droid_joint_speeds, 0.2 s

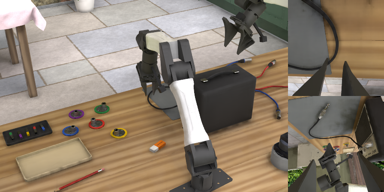R joints 7 25 64 79 42 -78, 458 -156 187, 5 75 -66, -100 3 -4, 75. L joints 14 45 58 59 89 -5, 540 184 53, 31 -9 -95, 32 95 1, 28. Camera -696 940 924, 73 -43 -52, -52 -85 -2

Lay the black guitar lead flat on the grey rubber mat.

[0.00, 0.00, 0.00, 0.00, 0.00, 0.00, 0.00, 0.00, 0.14, -0.01, -0.10, 0.00, -0.03, 0.66]
